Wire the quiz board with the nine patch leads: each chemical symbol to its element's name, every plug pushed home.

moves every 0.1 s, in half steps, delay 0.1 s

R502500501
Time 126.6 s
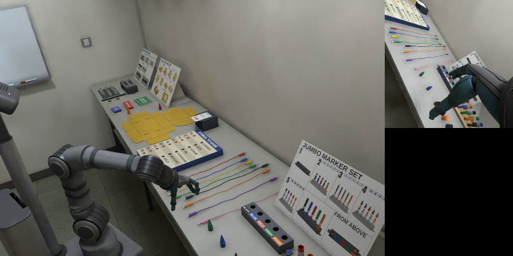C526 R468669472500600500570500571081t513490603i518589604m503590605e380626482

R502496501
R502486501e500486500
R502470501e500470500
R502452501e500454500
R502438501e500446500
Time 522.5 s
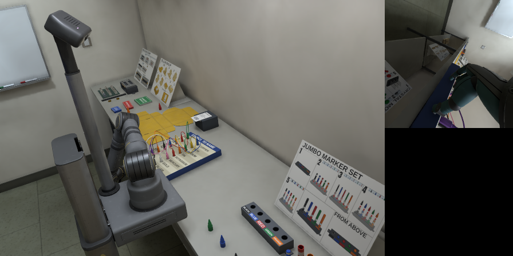C526 R393734624579543545451500587048t512498603i511579604m505536563e410643576

R517498528
R517498533
R522498537
R529500542
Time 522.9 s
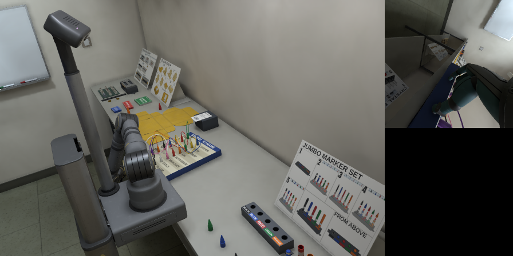C526 R394734627578541547449500586046t512498603i513575605m505536563e410644576

R533502546i499509499
R539502548i499513499
R543502549i498518499
R548502547i498524498
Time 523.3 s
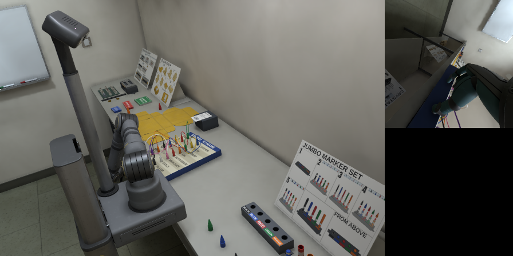C526 R392733630577541549446500584041t513497603i514564604m505536563e410643576

R505502504500500500500t500503500i497528498 B500500500
R506502502i497533496
Rt500504499i496536495
Rt498502499i497534492
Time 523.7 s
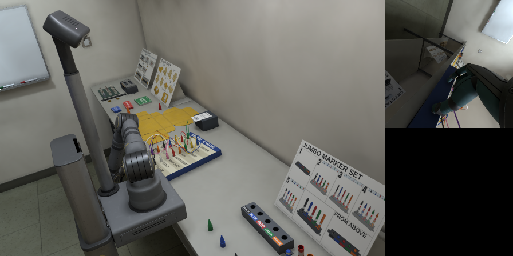C526 R392734630576541550445500584046t513497603i513576604m505536563e410643576

Ri499505498
R506500502499500502500t497505500i501487504
R499494497t497505500i502483505
R487488488t498505500i501488503
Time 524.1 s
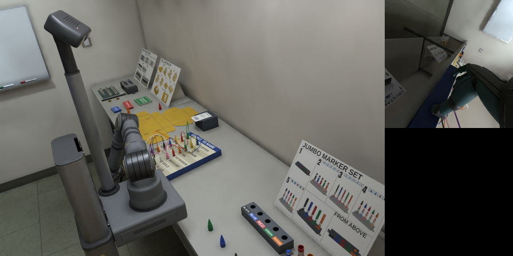C526 R392734631577541548447500585054t513496602i512589602m505536563e409644576

R474470479t499505500i501493501
R465452469t499501501
R470426467499498504500t499499500
R487400467495496507500t500498500
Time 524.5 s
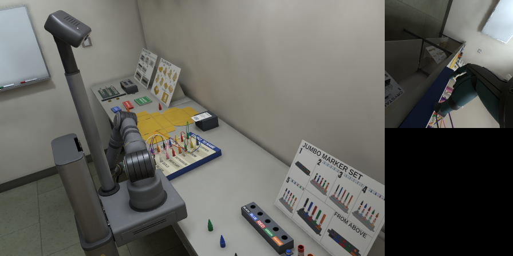C526 R388729628576542549446500584045t511501603i513580603m505536563e408641575

R519388463490494513500t501498500
R548386455486490518500t502499500
R569398450484488524500e595366424
R579412448482488523500
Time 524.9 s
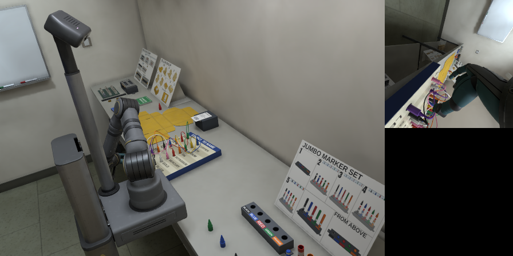C526 R390712622571550550442500582047t512499603i513580603m505536563e415624569

R578430451484490519500
R570442455487492516500
R561456462488494513500
R551466469492496510500
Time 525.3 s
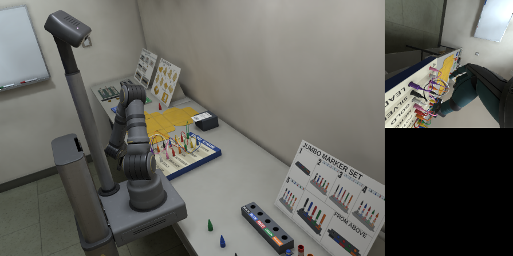C526 R401701614561561550438499578047t513499603i513580603m505536563e427606554

R537478478
hold
hold
hold
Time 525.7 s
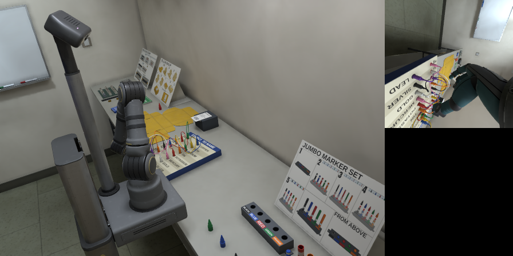C526 R406698611559565549436500577047t513499603i513580603m505536563e429599543

hold
R503498499
hold
hold
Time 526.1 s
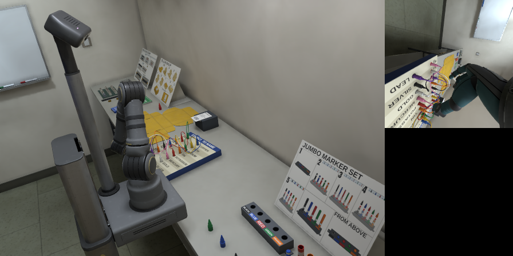C526 R406698611559565549437500577047t513499603i513580603m505536563e429599543

hold
hold
hold
hold
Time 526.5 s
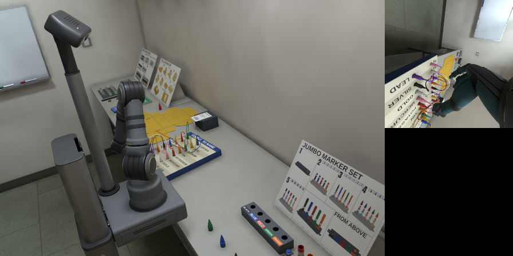C526 R406698611559565549437500577047t513499603i513580603m505536563e429599543

done
